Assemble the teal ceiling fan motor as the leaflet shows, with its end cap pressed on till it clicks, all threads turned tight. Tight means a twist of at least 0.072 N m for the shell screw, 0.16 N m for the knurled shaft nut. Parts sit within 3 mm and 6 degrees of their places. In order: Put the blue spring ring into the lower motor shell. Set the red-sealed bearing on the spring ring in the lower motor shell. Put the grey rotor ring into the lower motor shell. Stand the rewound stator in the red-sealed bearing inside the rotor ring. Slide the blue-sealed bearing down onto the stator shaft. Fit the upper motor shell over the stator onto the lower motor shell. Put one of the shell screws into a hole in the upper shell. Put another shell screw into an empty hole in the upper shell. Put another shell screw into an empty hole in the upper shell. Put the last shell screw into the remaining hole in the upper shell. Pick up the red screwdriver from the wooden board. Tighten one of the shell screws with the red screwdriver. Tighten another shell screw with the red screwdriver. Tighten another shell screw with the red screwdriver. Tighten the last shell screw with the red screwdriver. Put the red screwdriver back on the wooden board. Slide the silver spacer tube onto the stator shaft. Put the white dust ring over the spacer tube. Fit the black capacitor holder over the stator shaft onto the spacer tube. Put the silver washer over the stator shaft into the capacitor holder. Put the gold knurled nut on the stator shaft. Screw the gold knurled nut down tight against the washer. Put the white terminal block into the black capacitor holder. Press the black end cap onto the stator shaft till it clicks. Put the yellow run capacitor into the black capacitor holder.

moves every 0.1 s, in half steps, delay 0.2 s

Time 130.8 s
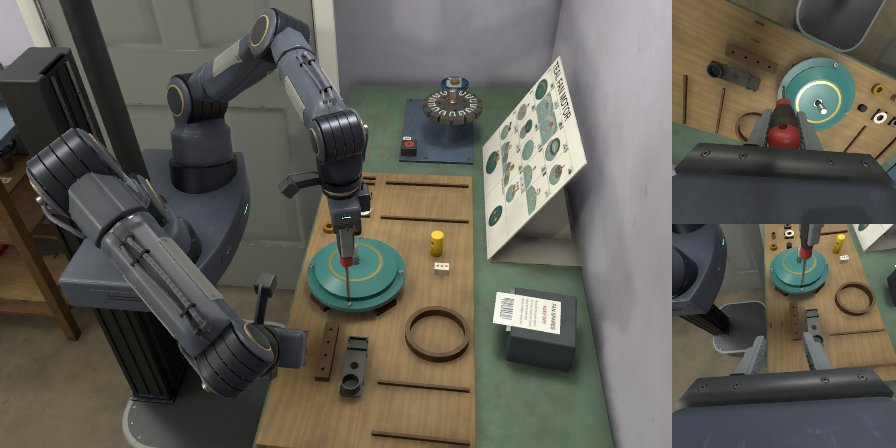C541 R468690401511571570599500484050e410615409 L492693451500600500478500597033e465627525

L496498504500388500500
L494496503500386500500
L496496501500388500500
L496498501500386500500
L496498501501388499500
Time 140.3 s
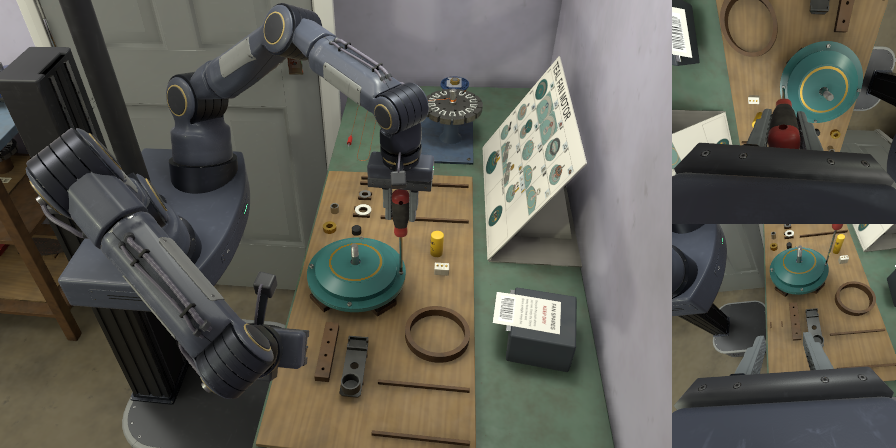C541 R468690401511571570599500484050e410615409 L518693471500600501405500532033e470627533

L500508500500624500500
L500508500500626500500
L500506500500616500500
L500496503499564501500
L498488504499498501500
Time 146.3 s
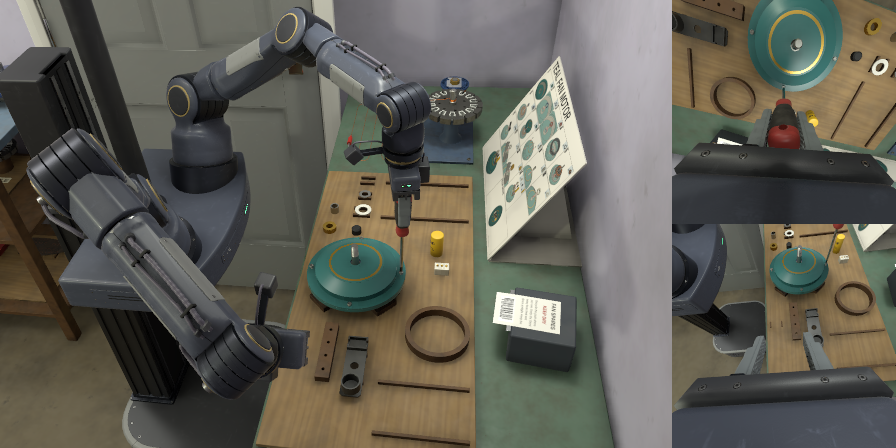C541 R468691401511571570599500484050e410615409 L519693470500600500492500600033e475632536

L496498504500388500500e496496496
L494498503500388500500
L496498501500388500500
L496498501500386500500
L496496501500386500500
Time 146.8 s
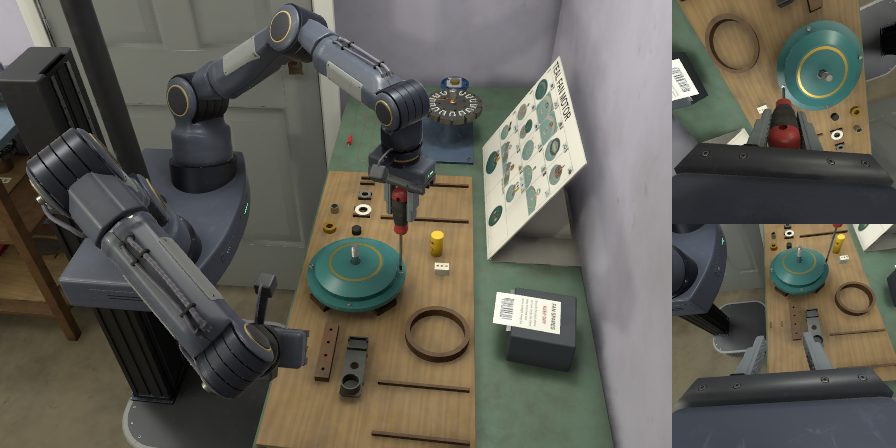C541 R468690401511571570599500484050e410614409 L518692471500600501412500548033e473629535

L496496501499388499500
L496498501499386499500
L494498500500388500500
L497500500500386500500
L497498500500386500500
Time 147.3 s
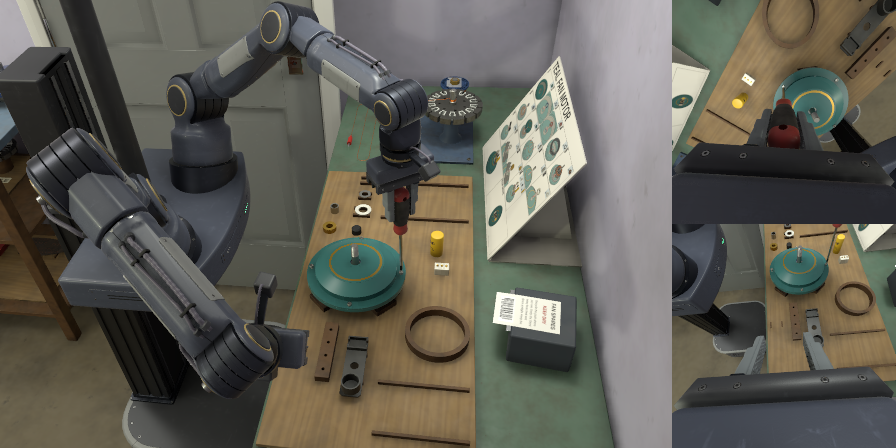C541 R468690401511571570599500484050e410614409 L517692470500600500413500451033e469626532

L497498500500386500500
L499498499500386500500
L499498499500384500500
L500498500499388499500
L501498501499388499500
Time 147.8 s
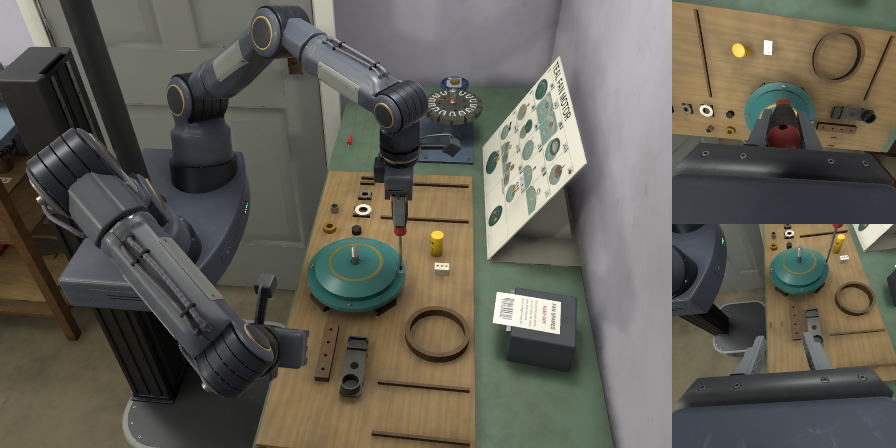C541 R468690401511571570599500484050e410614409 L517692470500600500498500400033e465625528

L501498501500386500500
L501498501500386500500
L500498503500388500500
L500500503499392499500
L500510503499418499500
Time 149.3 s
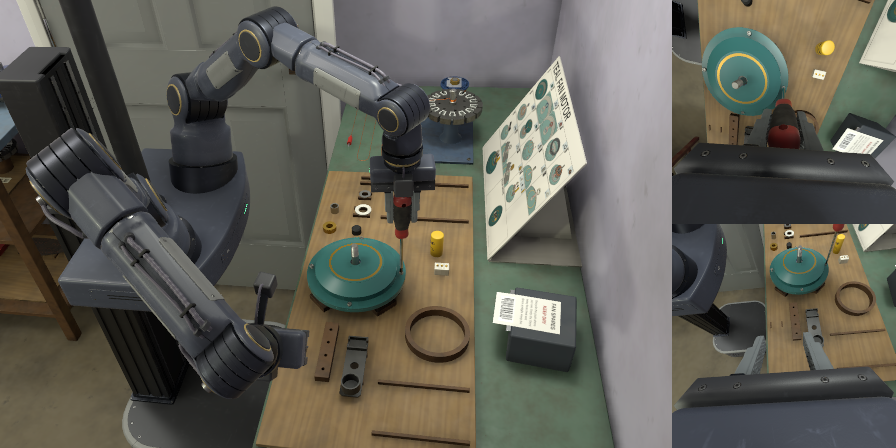C541 R468690401511571570599500484050e410615409 L518694469500600500600500496033e460624522

L496508504500622500500e521506522
L496508504500622500500
L496508504500622500500
L497508506500622500500
L497508506500626500500
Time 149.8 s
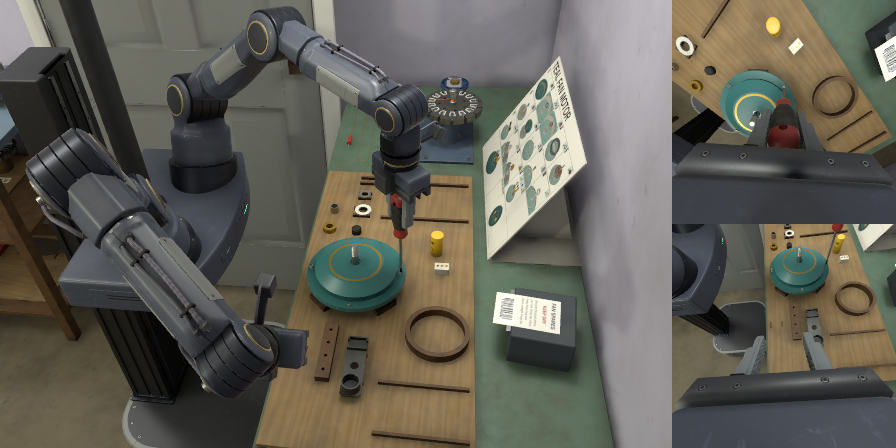C541 R468690401511571570599500484050e410615409 L517694469500600500546500411033e464625526

L498508507499626501500
L498508507499624501500
L500508506500624500500
L498508504500624500500
L500508506500622500500
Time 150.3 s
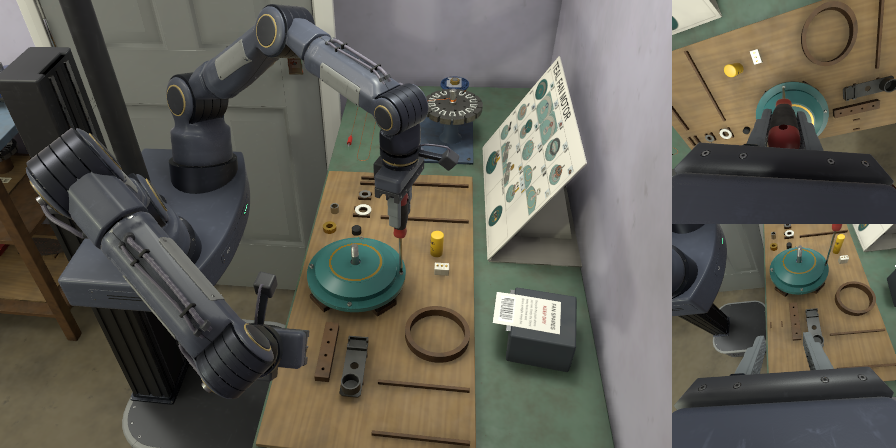C541 R468690401511571570599500484050e410615409 L517694470500600500443500418033e467626530

L500508506499624501500
L500508506499622501500
L500508503500624500500
L500508503500624500500
L500508503500622500500
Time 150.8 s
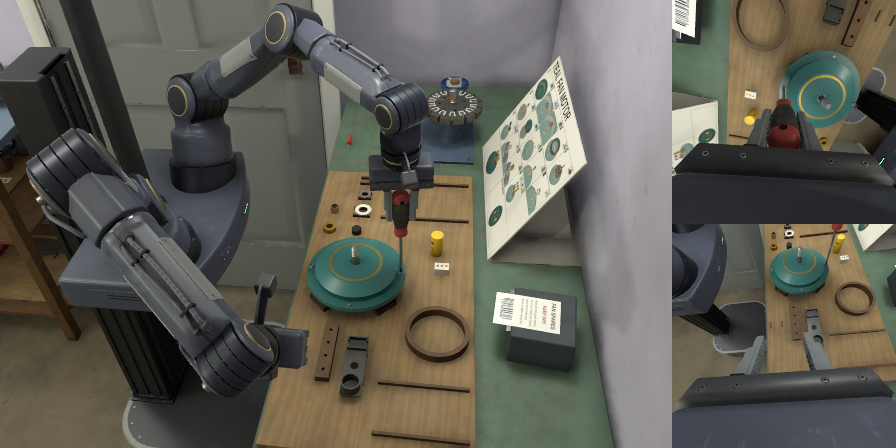C541 R468690401511571570599500484050e410615409 L518694471500600500401500512033e471628533

L500508503499622501500
L501508501499624501500
L501508501501624501500
L500506500500612500500
L499496501500562500500e511514506
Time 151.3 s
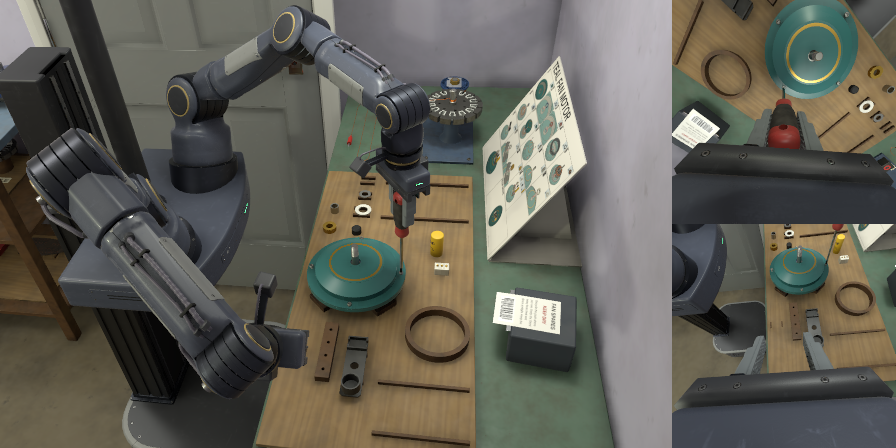C541 R468690401511571570599500484050e410615409 L518694471500600500465500594033e474631536

L498488504499498501500
L497486506499442501500
L496490504500406500500
L496496504501392499500
L496498504500390500500
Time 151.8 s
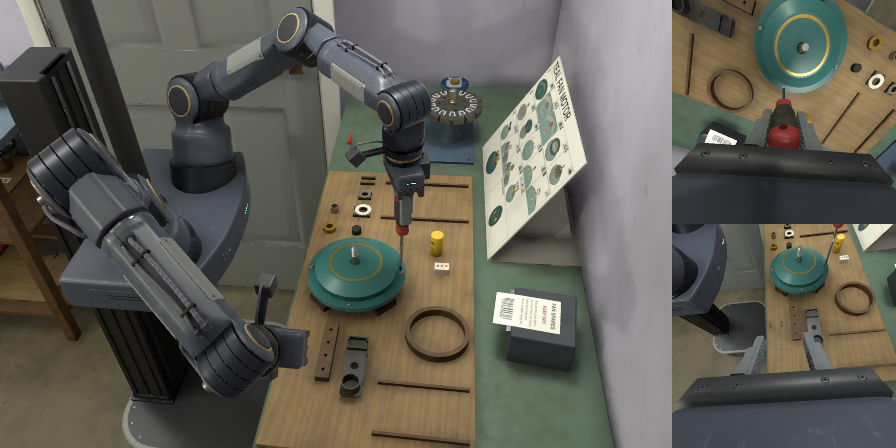C541 R468690401511571570599500484050e410615409 L519692471500600500474500597033e475632536

L496498504500386500500
L494498503500388500500
L496496501500388500500
L496498501500386500500
L496498501500386500500
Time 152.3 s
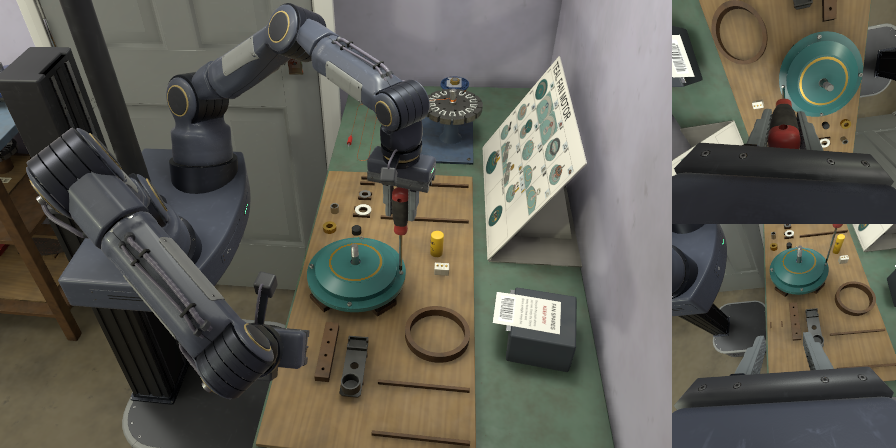C541 R468690401511571570599500484050e410615409 L518692471500600500405500530033e472629534

L496498501500386500500
L496498498500386500500
L496498498500386500500
L497498500500388500500
L499498501500388500500
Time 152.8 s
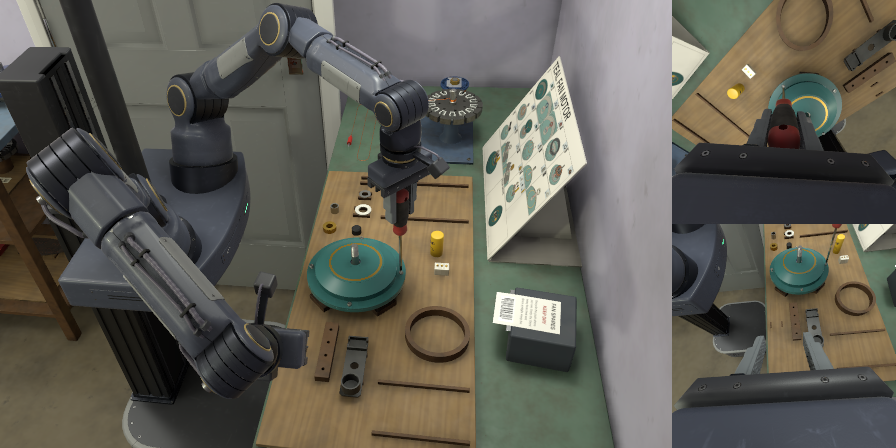C541 R468690401511571570599500484050e410615409 L517692470499600500426500433033e468626531

L500498500500386500500
L499498499499388499500
L500498500499388499500e495498491
L500498500500386500500
L501498501500388500500
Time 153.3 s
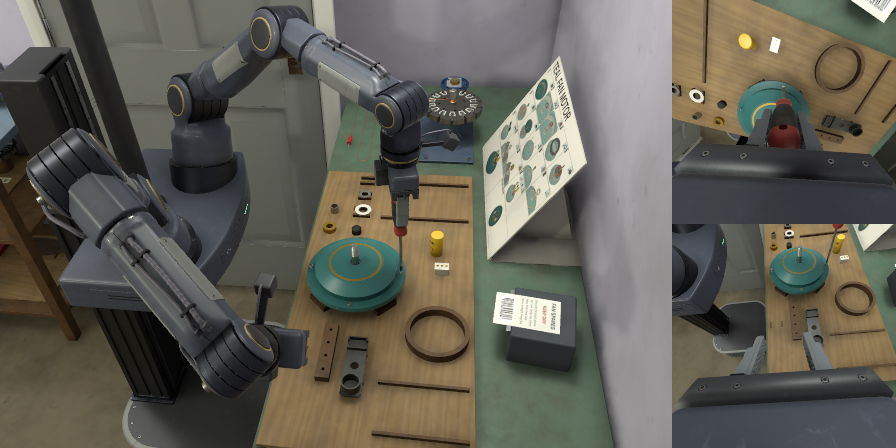C541 R468690401511571570599500484050e410615409 L517692469500600500518500402033e465625528

L501498501500384500500
L500498503500386500500
L501500504500392500500
L500508503500416500500
L500516503500444500500
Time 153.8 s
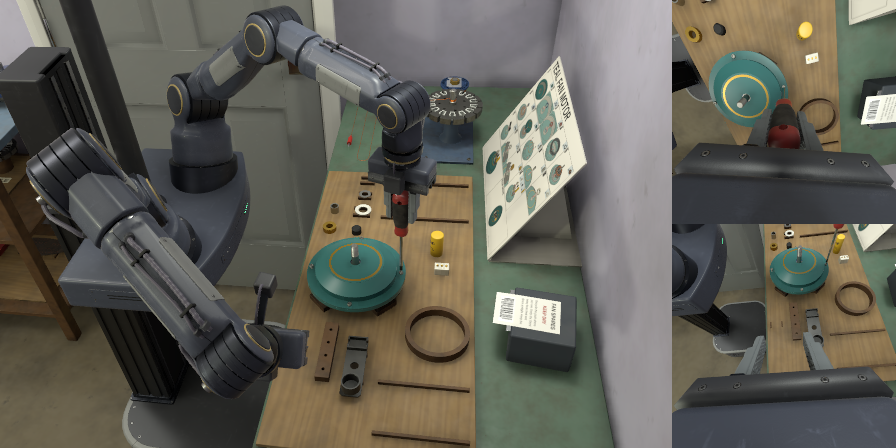C541 R468690401511571570599500484050e410614409 L518692469500600500593500463033e462624524

L498514504500472500500
hold
hold
hold
L497508503501550499500
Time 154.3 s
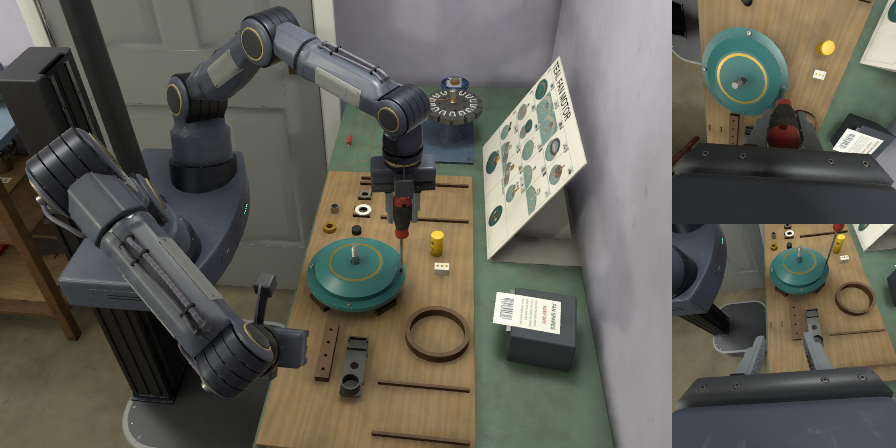C541 R468690401511571570599500484050e410614409 L518694469500600500600500499033e461624523

L496508501501598499500
L496508504500620500500
L496508504500624500500
L496508504500624500500
L496508504500624500500
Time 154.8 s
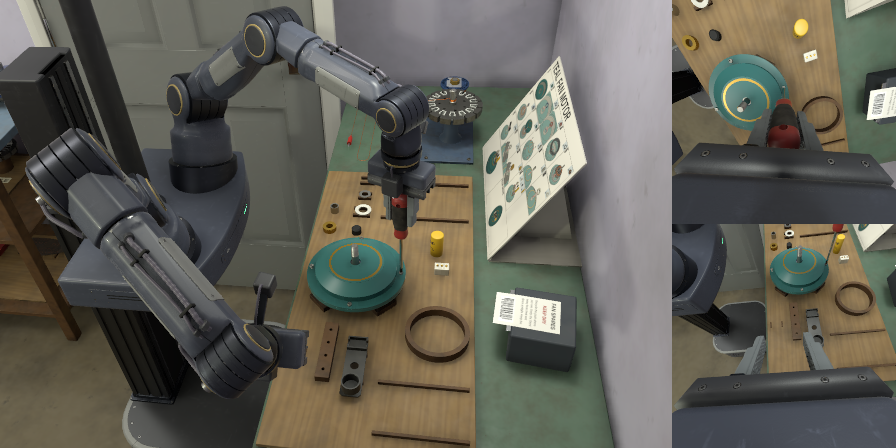C541 R468690401511571570599500484050e410615409 L518694469500600500579500439033e463625524

L497508506499622501500
L497508506499622501500
L497508506500626500500
L497508506500622500500
L500508506500622500500
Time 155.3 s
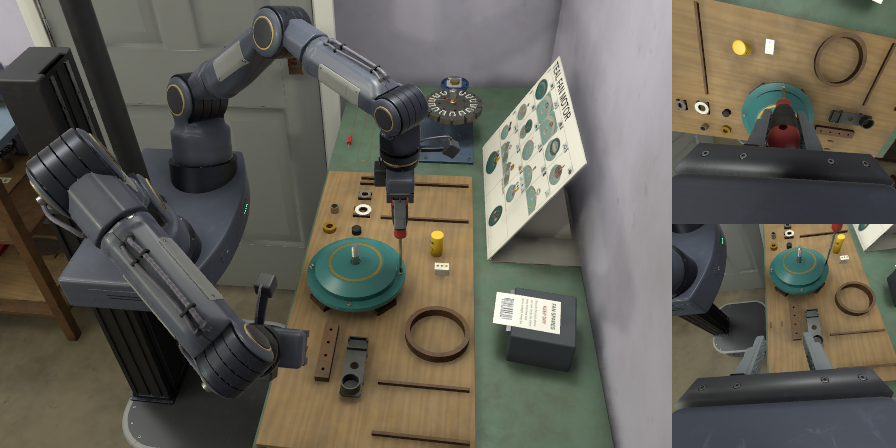C541 R468690401511571570599500484050e410615409 L517694470500600500482500402033e466625528

L500508506499624501500
L500508506499624501500
L498506504500624500500e521516516
L500506503500624500500
L501506504499622501500
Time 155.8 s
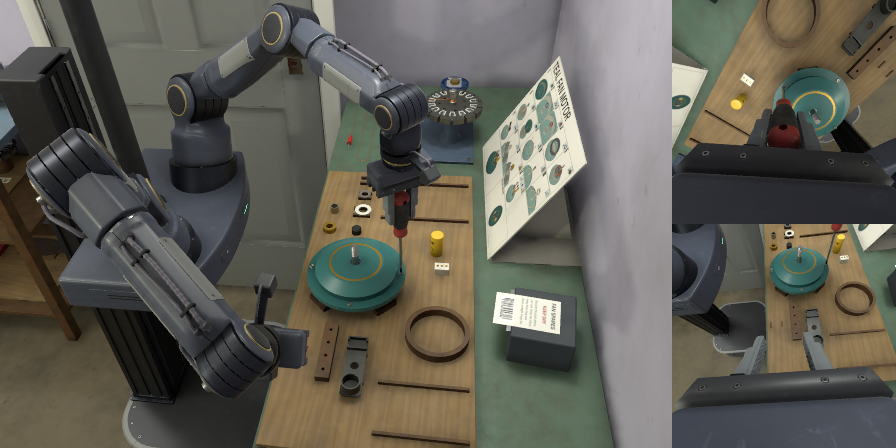C541 R468690401511571570599500484050e410615409 L517694471500600500405500470033e470627532

L501506504499622501500
L500506503500622500500
L500506503500624500500
L501506501500624500500
L501506501500626500500
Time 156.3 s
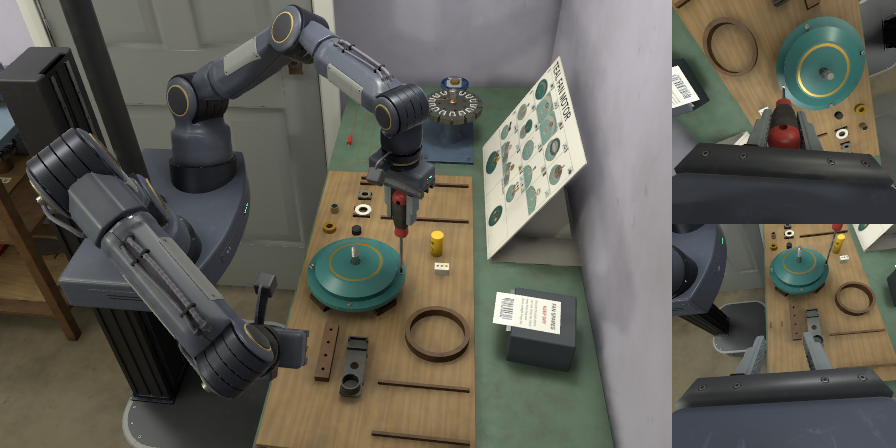C541 R468690401511571570599500484050e410615409 L518694471501600500428500569033e473630535

L500504500500614500500
L499496501500562500500
L498486504500500500500
L497484506500444500500
L496490504500408500500
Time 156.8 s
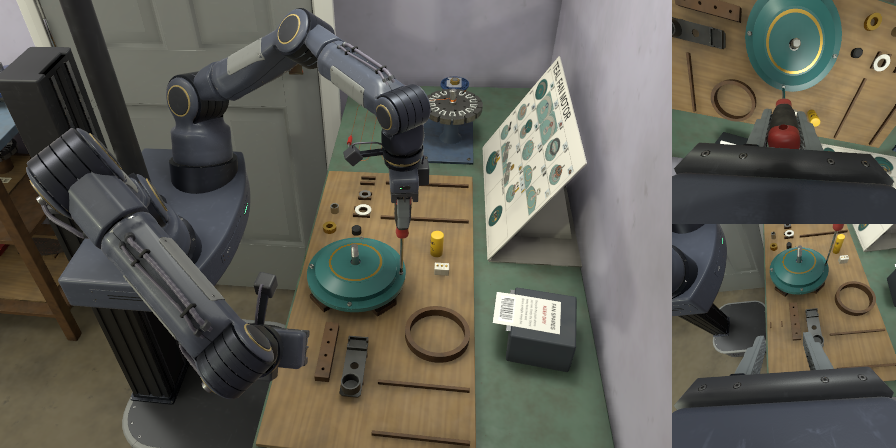C541 R468691401511571570599500484050e410615409 L519694470500600500500500600033e476633536

L494496503500392500500
L496498504500386500500e496496496
L496498504500384500500
L496498504500388500500
L494498500500388500500
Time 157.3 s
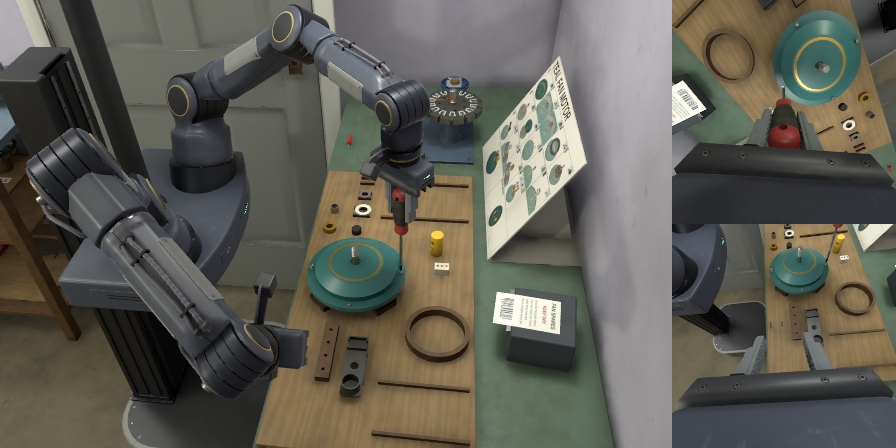C541 R468690401511571570599500484050e410614409 L518692471500600500424500565033e473630535

L494498500500388500500
L496498501499386499500
L496498501499386499500
L497498500500388500500
L496498498500386500500
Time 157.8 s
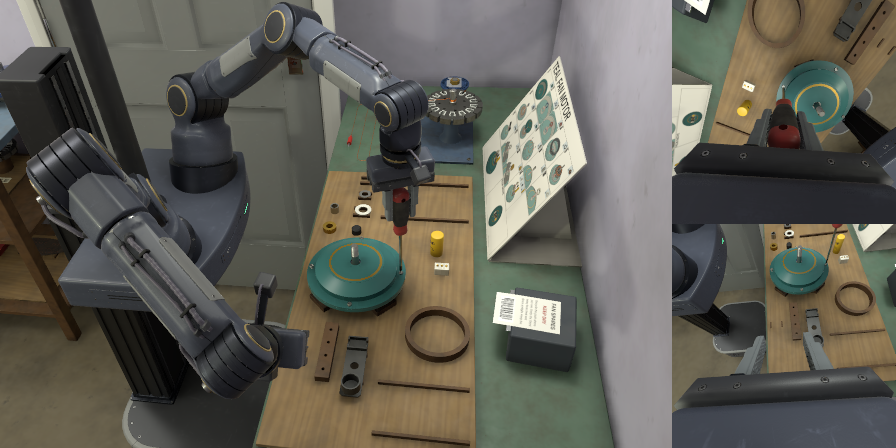C541 R468690401511571570599500484050e410614409 L517692471500600500405500469033e470627533

L497498500500386500500
L497498500500388500500
L500498500500386500500
L500498500500386500500
L500498500499386499500
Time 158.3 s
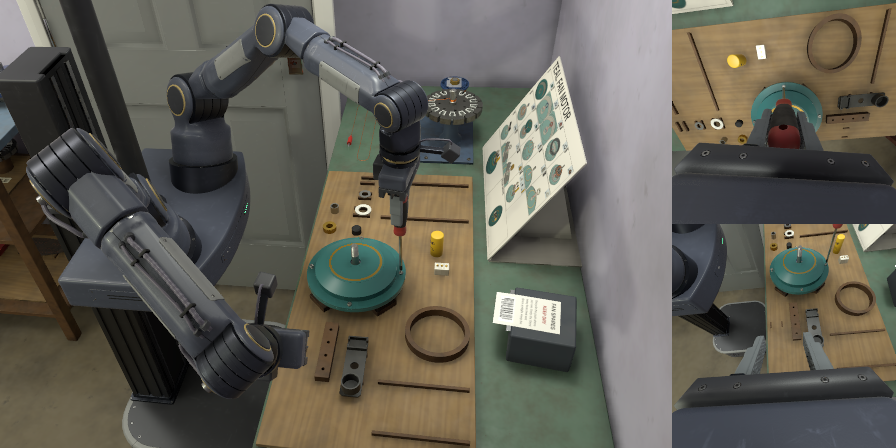C541 R468690401511571570599500484050e410614409 L517692470500600500477500403033e467625530

L500498500499386499500
L500498500500388500500
L501498501500384500500
L500498503500384500500
L501500504499390499500
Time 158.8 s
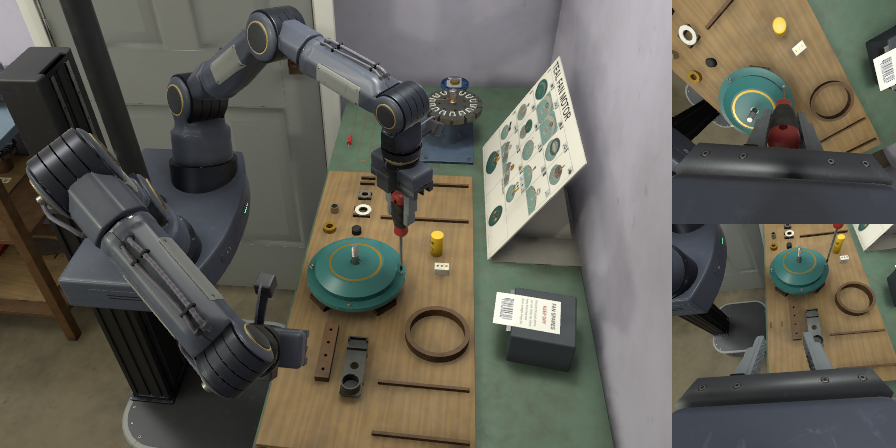C541 R468690401511571570599500484050e410614409 L518692469500600500571500429033e463625526

L500510503499418499500e499504493
L500518503500444500500e504508496
L498516504500472500500
L498508504500490500500
hold
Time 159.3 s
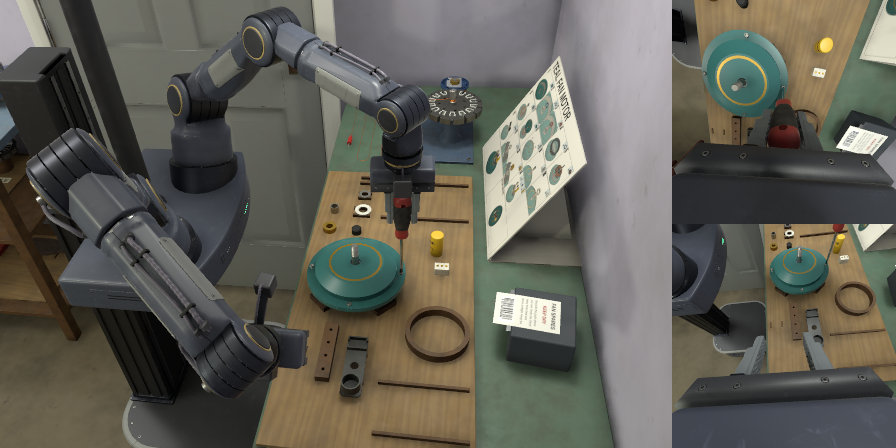C541 R468690401511571570599500484050e410615409 L518694469500600500600500496033e462625523

hold
L497508503500550500500
L496508501500598500500
L496508504500622500500
L496508504500624500500
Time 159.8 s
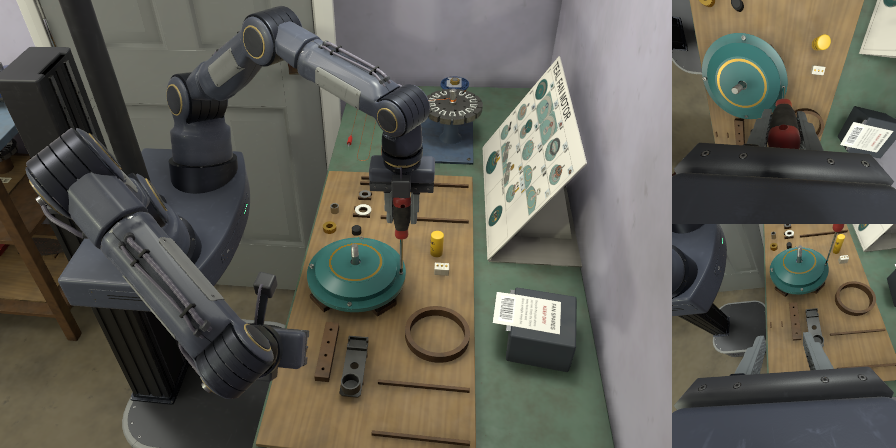C541 R468691401511571570599500484050e410615409 L518694469500600500597500477033e462625524

L496508504500624500500
L496508504500622500500
L497508506500624500500
L497508506500624500500
L497508506500624500500
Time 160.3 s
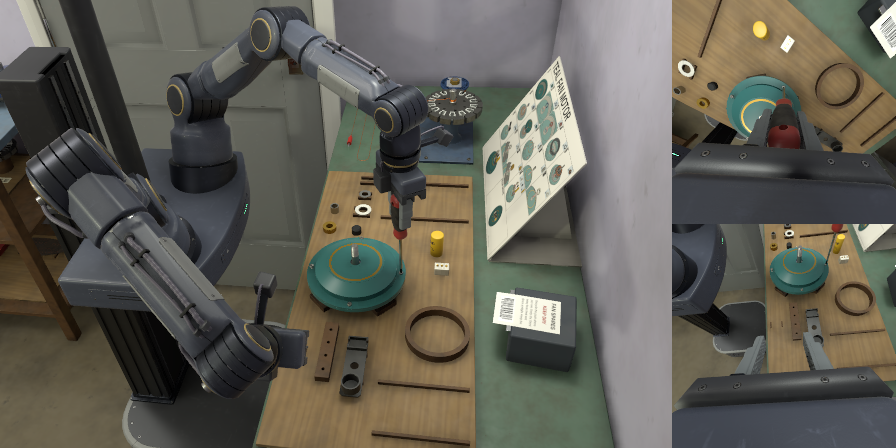C541 R468690401511571570599500484050e410615409 L517694469500600500526500403033e465625527

L498508507500624500500
L500508506500624500500
L500508506500622500500
L500508506500624500500
L500508506499622501500
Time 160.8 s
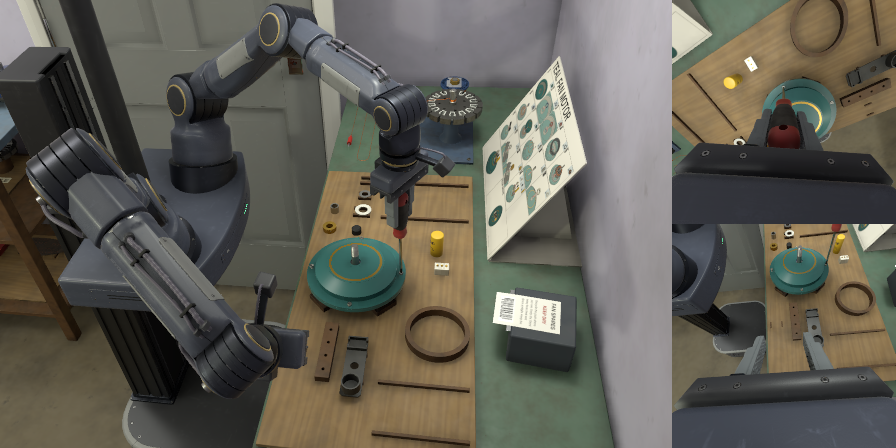C541 R468690401511571570599500484050e410615409 L517694470500600500426500433033e469626531

L501508504499622501500
L500508503500624500500e521520513
L500508503500622500500
L500508503500626500500
L501508501499624501500
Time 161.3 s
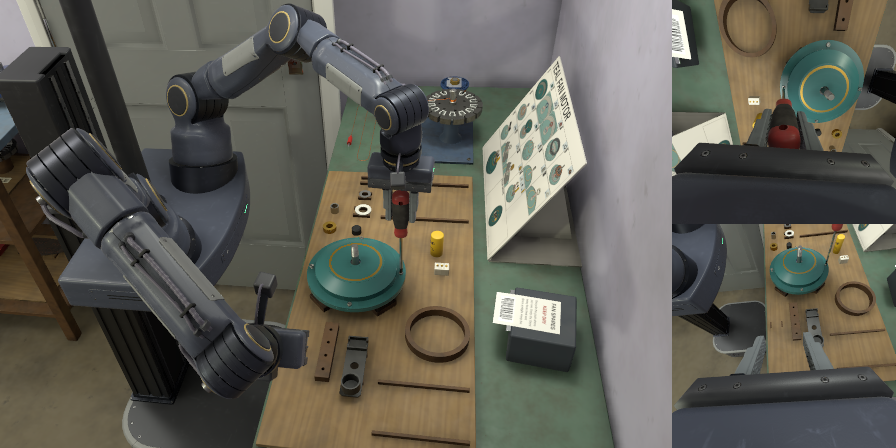C541 R468691401511571570599500484050e410615409 L518694471501600501406500533033e472629534

L501508501500622500500
L500508500500622500500
L499506501500614500500
L499496501500562500500
L498488504499502501500
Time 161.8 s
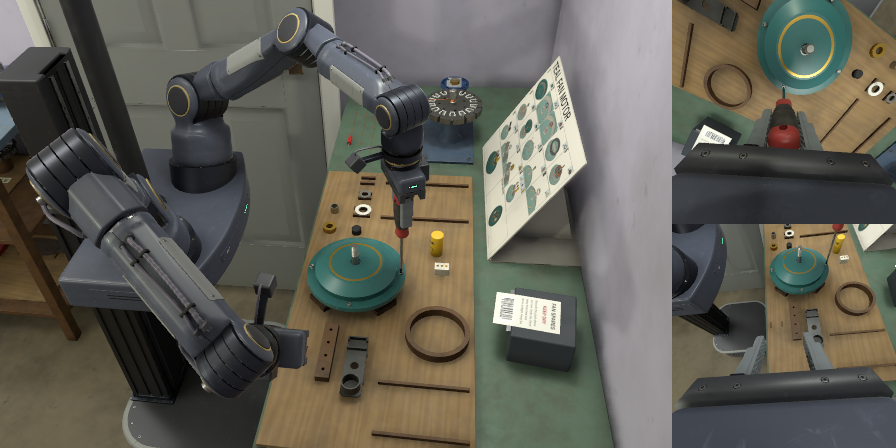C541 R468690401511571570599500484050e410615409 L519694470501600500485500599033e476632536

L497486506499442501500
L496490504500406500500
L496496504500392500500
L494498503500388500500
L496498504500388500500e495494491
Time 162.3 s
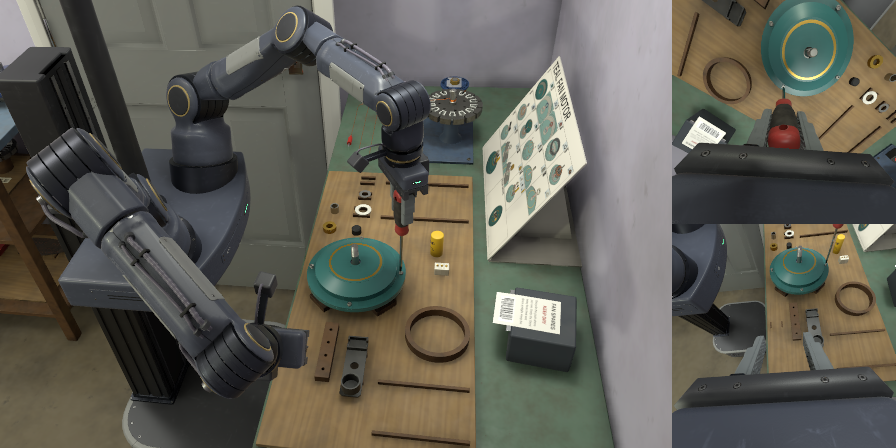C541 R468690401511571570599500484050e410615409 L518693471500600500455500590033e475631536

L496498501500386500500
L496498501500388500500
L493498501500386500500
L496498501500386500500
L496498501500386500500
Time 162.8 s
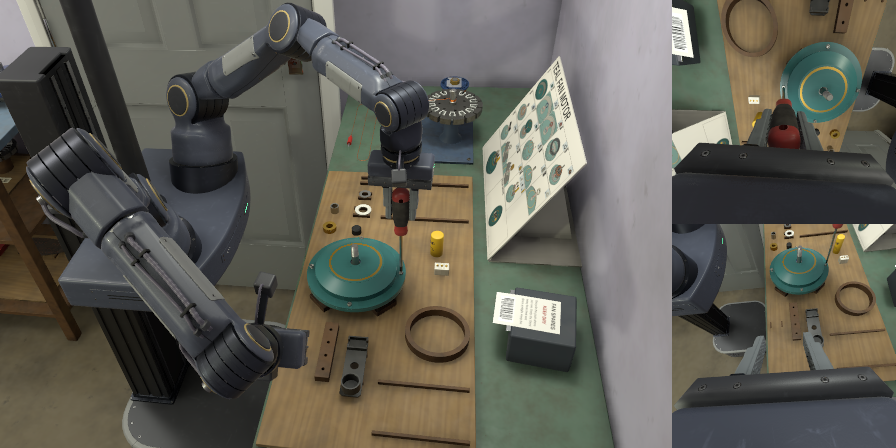C541 R468690401511571570599500484050e410614409 L518693471500600500400500509033e472629535

L497498500500386500500
L497498500500388500500
L497498500500386500500
L497498500500386500500
L499496499499388499500e493500490
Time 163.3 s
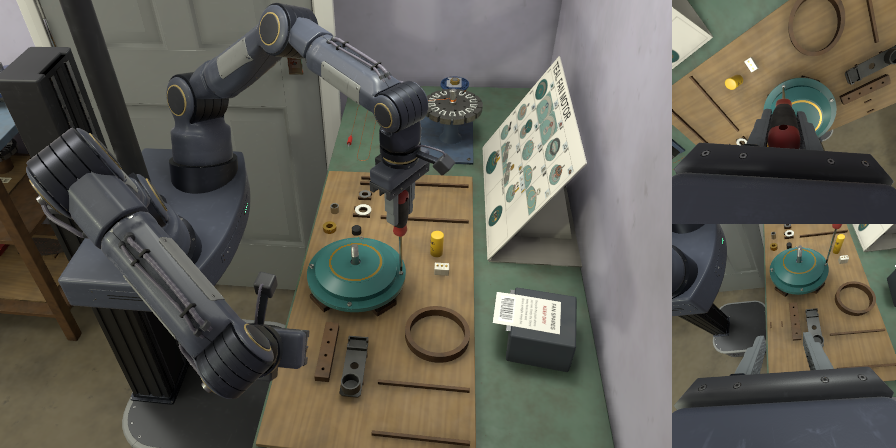C541 R468690401511571570599500484050e410614409 L517693470500600500441500420033e468626531

L500498500499388499500
L500498500500386500500
L500498500500386500500
L501498501500386500500
L501498501499386499500
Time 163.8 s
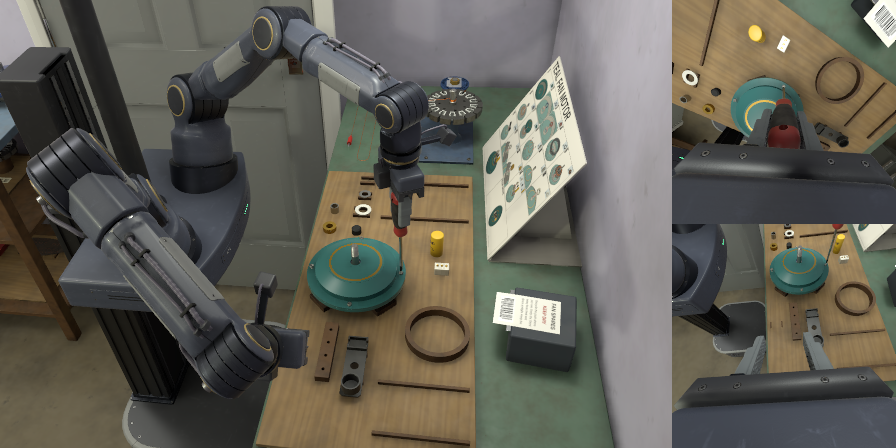C541 R468690401511571570599500484050e410615409 L517693469500600500537500407033e466625528

L503498503499386499500
L500500503500392500500
L500508503500416500500
L500518503500444500500
L498514504500474500500
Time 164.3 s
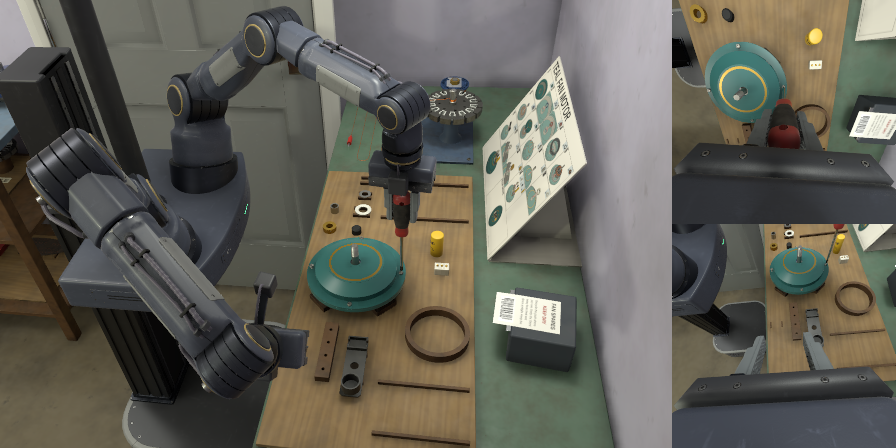C541 R468690401511571570599500484050e410615409 L518693469500600500598500480033e462625524

hold
hold
L498508504500500500500
hold
hold
L497508503501550499500
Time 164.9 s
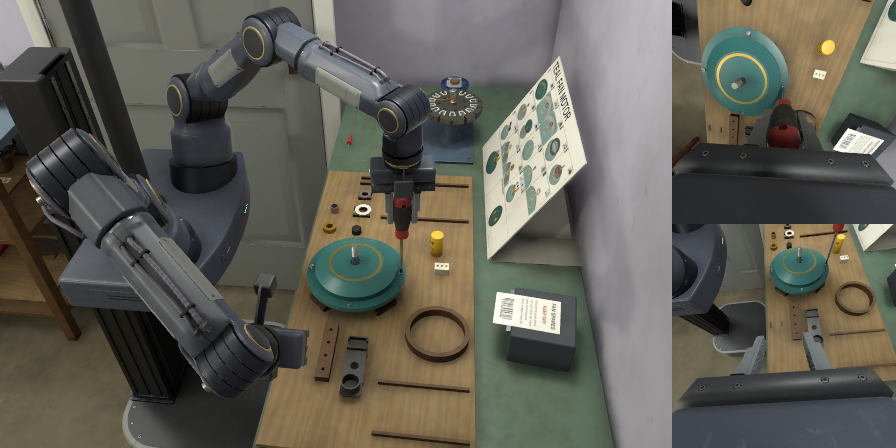C541 R468690401511571570599500484050e410615409 L518694469500600499600500498033e462625523

L496508501501598499500
L497508503500622500500
L496508504500620500500
L496508504500624500500
L496508504500622500500
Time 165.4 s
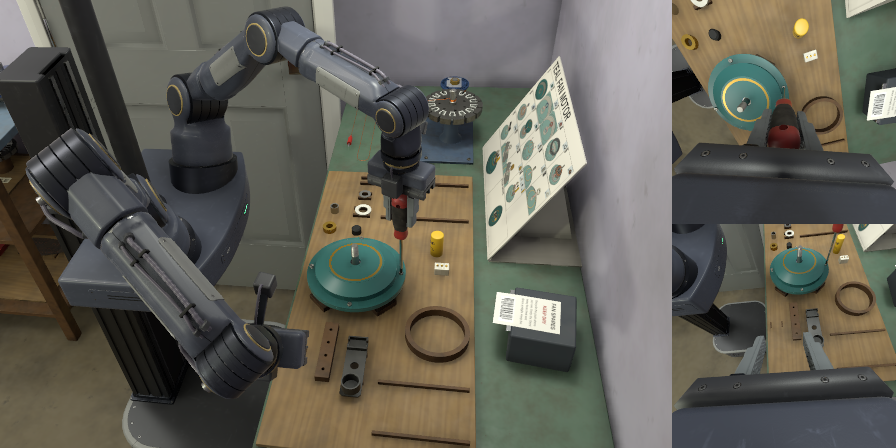C541 R468690401511571570599500484050e410615409 L518694469500600500578500438033e463625525

L497508506500622500500
L497508506500624500500
L498508507500624500500
L500508506500624500500e524512519
L500508506500622500500
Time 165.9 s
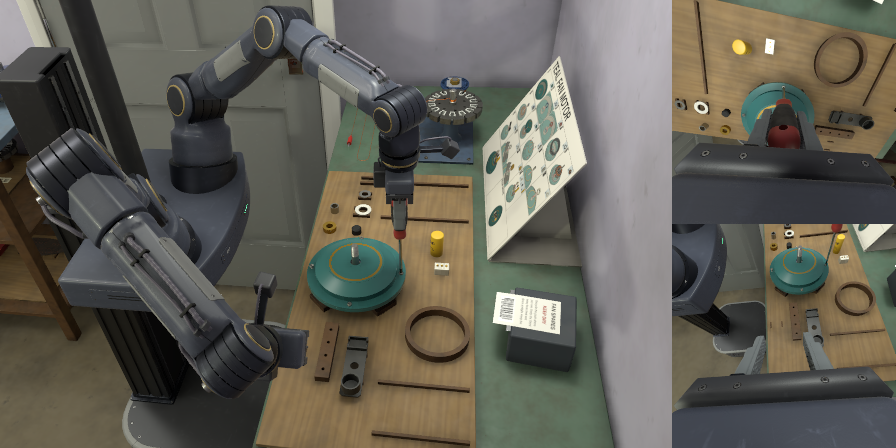C541 R468690401511571570599500484050e410615409 L517694470500600500482500402033e466626529

L500508506499622501500
L500508506499622501500
L500508506500624500500
L500508503500624500500
L501508504499622501500
